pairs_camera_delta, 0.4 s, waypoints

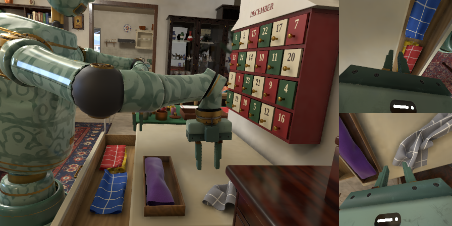R 103 137 653, 2 98 21, 100 -4 7, 38. L -133 63 1020, -3 98 21, -99 0 -11, 14. Base. Camera 1118, 6 -98 -21

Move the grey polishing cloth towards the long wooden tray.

R: position x=+6 y=+56 z=-4 rotation rx=-0.8 ry=+25.4 rz=+9.7 | L: position x=+0 y=+0 z=+0
